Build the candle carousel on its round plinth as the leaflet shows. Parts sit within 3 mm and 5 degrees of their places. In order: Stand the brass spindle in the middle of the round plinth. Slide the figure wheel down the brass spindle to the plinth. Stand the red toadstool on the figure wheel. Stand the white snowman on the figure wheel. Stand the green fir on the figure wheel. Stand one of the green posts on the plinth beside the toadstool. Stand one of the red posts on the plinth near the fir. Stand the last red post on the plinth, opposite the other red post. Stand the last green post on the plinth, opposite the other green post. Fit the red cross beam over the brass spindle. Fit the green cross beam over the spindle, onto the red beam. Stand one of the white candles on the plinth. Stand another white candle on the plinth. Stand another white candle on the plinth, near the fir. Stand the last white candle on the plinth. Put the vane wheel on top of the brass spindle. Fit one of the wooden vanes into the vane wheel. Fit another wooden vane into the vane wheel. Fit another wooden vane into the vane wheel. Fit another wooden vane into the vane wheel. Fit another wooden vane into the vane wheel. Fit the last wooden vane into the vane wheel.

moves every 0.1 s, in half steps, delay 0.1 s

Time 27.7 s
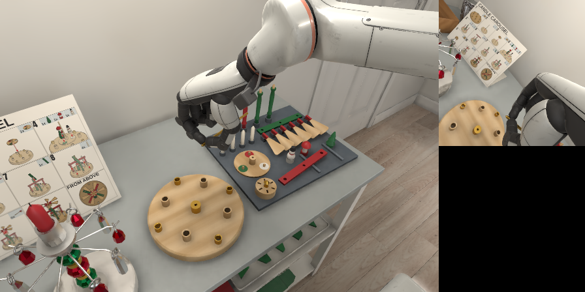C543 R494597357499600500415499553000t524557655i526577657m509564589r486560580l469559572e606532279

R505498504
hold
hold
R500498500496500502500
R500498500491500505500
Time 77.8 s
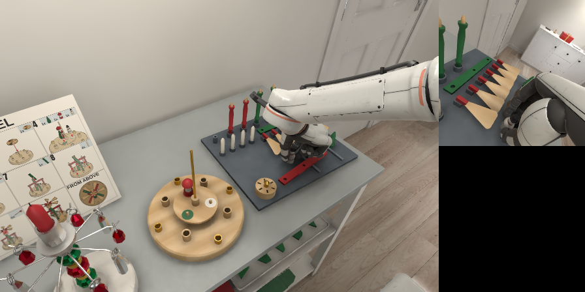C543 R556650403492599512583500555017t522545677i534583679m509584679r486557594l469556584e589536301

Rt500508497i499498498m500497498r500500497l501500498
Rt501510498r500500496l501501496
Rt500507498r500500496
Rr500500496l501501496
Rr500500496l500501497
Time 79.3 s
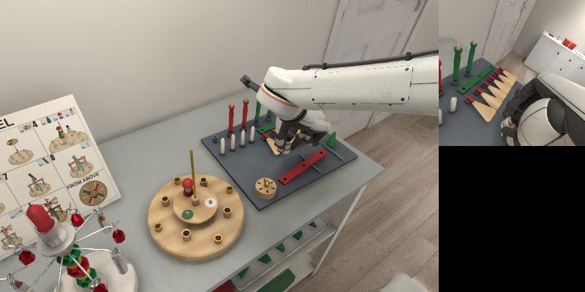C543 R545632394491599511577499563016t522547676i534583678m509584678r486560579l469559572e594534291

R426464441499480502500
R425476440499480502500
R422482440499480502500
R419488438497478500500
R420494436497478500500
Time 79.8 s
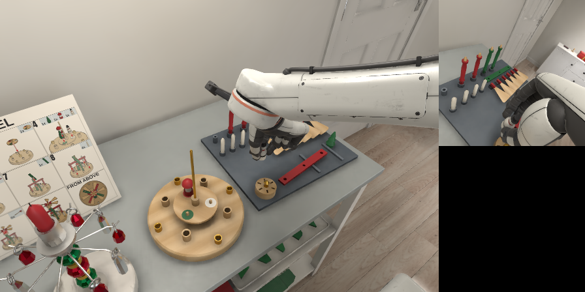C543 R523625378490599510564499577016t522547676i534583678m508584678r485560579l468559572e595533287

R420500436499478502500
R422508438497478503500
R425518440497478503500
R428528446499480502500
R451534462499486502500
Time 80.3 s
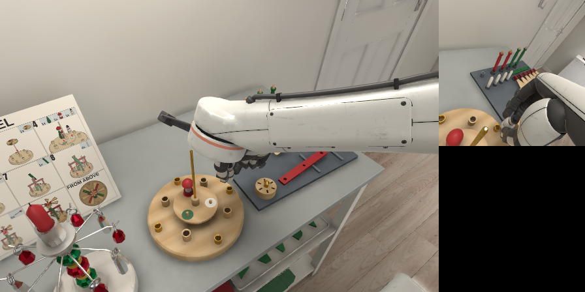C543 R502628361489599508548499588016t522547676i534583678m508584678r485560579l468559572e589534287

R475534480
R492522491497496503500
hold
R503498500499500502500
hold
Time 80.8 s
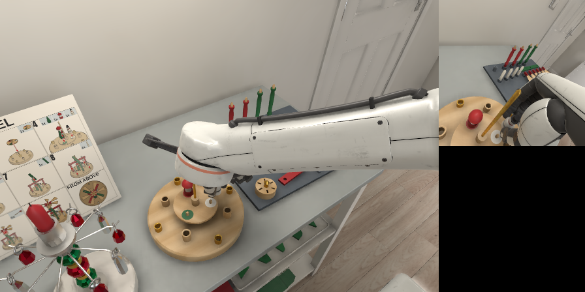C543 R498633358488599506545500589016t522547676i534583678m508584678r485560579l468559572e587534287

hold
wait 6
R498500496497500500500
R495502493496500502500
R495502493496500502500
R497502495496500502500
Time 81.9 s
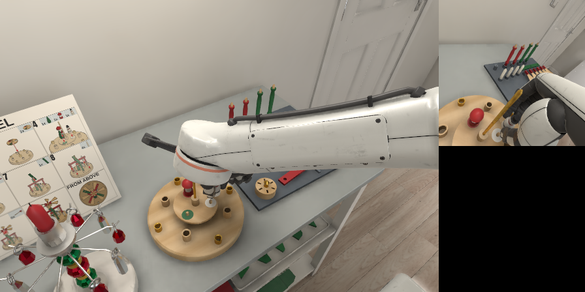C543 R497633357487599504545502589016t522547676i534583678m508584678r485560579l468559572e586535288

R497502495496500502500
R497504495496500502500
R497504495496500502500
R497504495
R498504496496500502500
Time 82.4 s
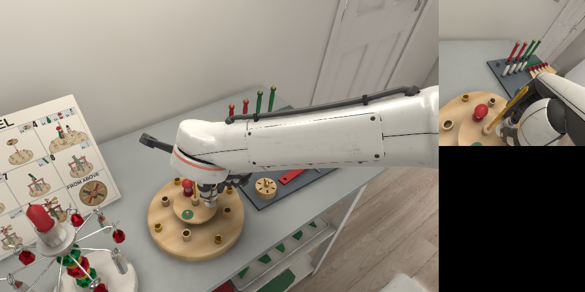C543 R495635356486599501545506589016t522547676i534583678m508584678r485560579l468559572e585535288

R498506496
R500508500
R501508498
R503506500
R503506500
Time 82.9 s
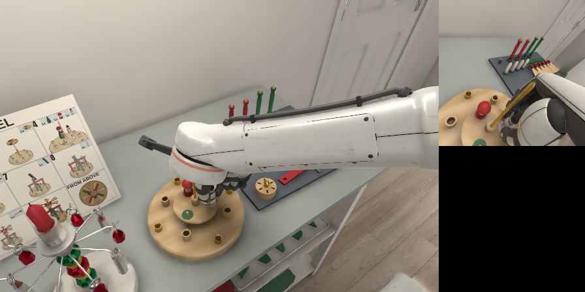C543 R495637355485599499545508589016t522547676i534583678m508584678r485560579l468559572e584535288

R503506500
R503506500
R502508501
R502506501
R503502500
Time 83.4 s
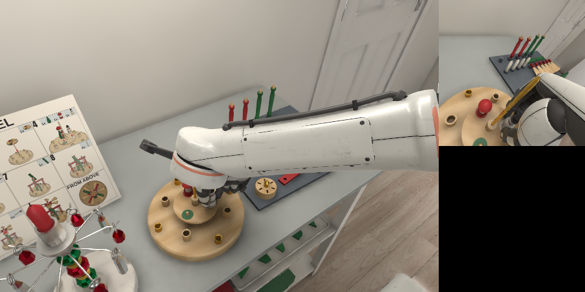C543 R495639355485599499545508589016t522547676i534583678m508584678r485560579l468559572e583535289

hold
hold
R502498504500486500500
R502496510500472500500
R503496513500466500500
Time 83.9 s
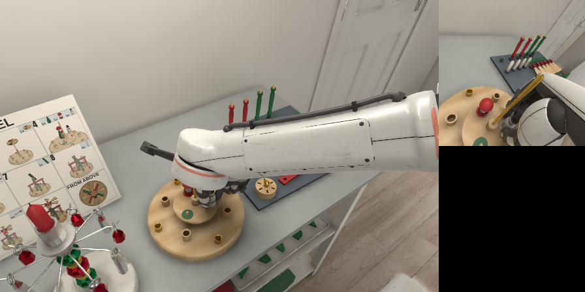C543 R495639355486599498538508592016t521547676i534583678m508584678r485560579l468559572e586535288

R501498514502464501500
R500498513500464503500
R498496514500462503500
R497498513502462501500
R495498512502464501500
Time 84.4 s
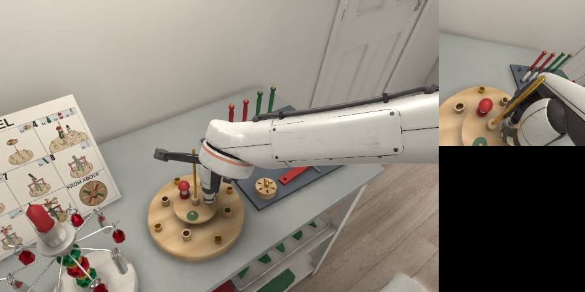C543 R494639359487599493504508600016t521547676i534583678m508584678r485560579l468559572e592533287

R497498510500464500500
R497498510502462501500
R494498511500464503500
R492496509500464503500
R492496509502462501500
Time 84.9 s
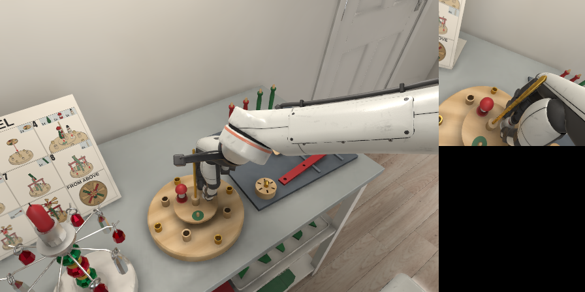C543 R492639362490599489469507595016t521547676i534583678m508584678r485560579l468559572e594533288

R494498508500464500500
R492498506499466502500
R492498506500470503500
R497498503500484503500
R500498500499496502500
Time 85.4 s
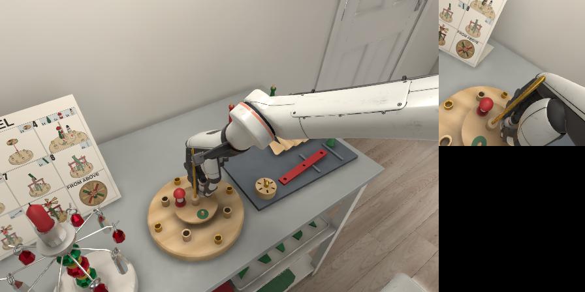C543 R490639363494599487441507580016t522547676i534583678m508584678r485561579l468559572e593534290

hold
hold
Rt501506499i499497499m500497499
Rt500502500i500499500m500499500
Rt500499500i500501500m500501500
